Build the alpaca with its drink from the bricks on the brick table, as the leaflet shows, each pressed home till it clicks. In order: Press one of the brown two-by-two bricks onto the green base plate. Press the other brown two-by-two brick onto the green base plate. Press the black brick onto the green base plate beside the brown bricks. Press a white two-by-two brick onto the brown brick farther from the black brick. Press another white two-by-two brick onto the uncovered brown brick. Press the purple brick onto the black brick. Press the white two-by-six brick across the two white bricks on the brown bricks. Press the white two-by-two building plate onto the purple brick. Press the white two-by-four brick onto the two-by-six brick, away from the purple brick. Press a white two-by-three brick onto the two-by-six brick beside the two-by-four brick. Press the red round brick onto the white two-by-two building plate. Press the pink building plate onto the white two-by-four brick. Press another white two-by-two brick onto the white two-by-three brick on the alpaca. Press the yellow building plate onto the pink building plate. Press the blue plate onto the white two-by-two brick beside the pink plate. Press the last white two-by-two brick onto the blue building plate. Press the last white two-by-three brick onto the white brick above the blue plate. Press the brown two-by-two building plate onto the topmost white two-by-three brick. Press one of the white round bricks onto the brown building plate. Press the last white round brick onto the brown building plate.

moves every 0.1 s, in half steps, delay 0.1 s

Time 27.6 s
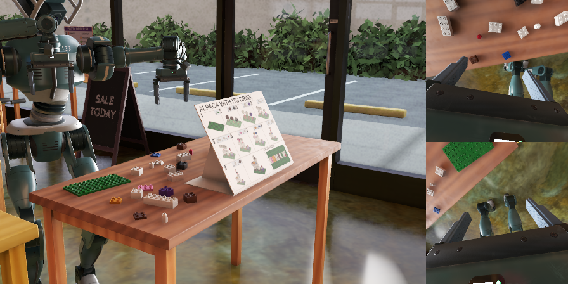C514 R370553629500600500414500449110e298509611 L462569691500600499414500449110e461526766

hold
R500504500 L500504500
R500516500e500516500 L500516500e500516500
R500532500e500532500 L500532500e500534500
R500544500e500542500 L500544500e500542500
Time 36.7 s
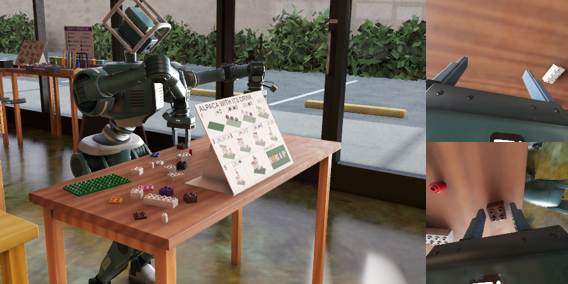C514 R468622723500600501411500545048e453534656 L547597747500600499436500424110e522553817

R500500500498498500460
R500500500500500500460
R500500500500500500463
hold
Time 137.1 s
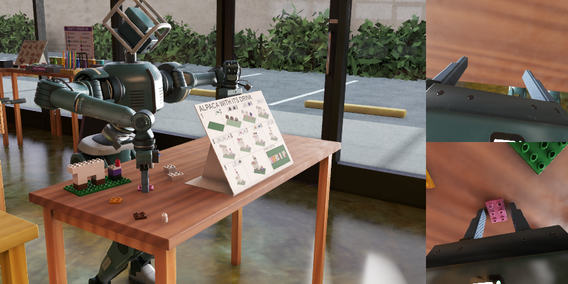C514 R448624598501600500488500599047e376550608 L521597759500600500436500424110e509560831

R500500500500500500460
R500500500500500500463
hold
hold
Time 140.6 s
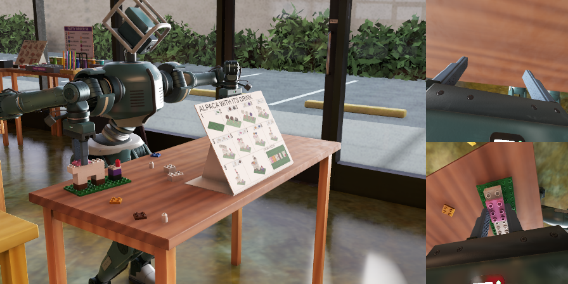C514 R400601596500600501428499569031e333563627 L521597759500600500436500424110e509560831

R500522500
R500524500
R500528500
hold
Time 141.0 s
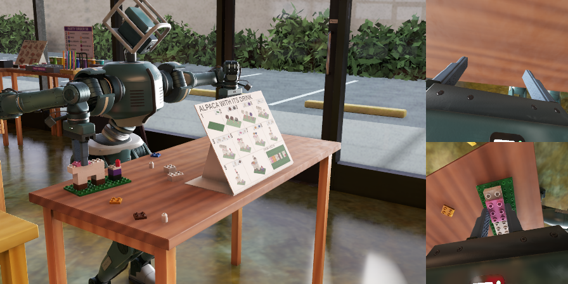C514 R400602596500600500428500569031e333563627 L521597760500600499436499424110e509560831

hold
R500516500
R500504500502500500510
R500500500
hold
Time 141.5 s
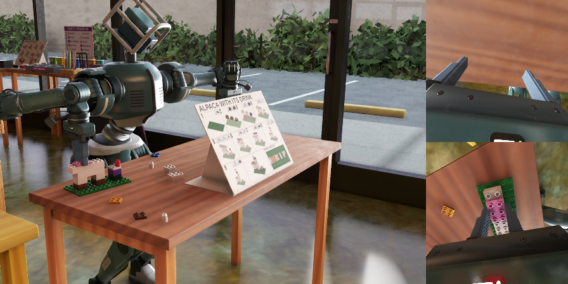C514 R400602596500600500428499569031e333563627 L521597759500600500436500424110e509560831

hold
hold
hold
hold
hold
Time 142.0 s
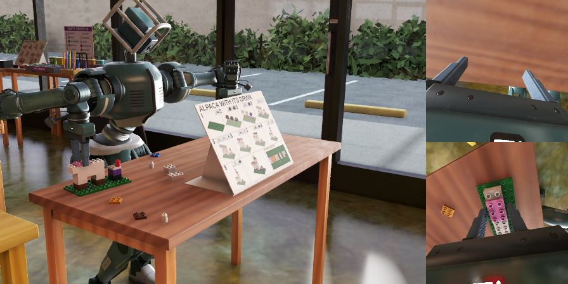C514 R400602596500600501428499569041e333563627 L521597759500600500436500424110e509560831

hold
hold
R500488500
R504474502
R524466519
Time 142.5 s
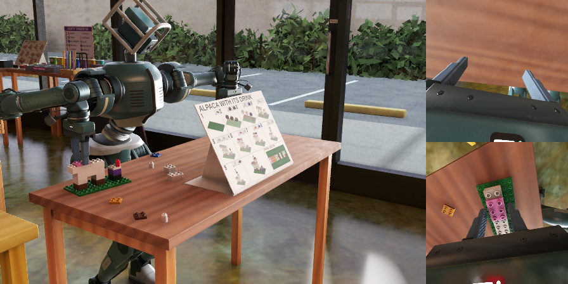C514 R400600596500600501428499569041e334563626 L521597759500600500436500424110e509560831

R548464535500502500507
R569474550
R582490559500502500500
R586504564500504500500e556456466
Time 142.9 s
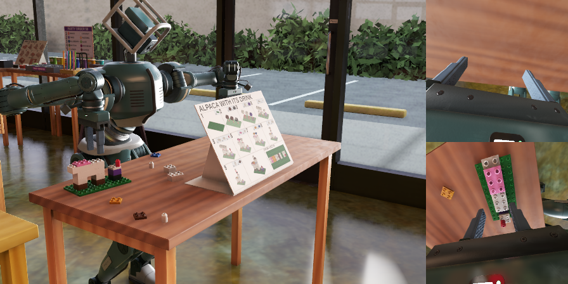C514 R412594604500600501429499570048e339558622 L521597759500600500436500424110e509560831

R588510564500504500500e564448467
R588512564500504498500
R588516564500504498500
R586518564500504498500
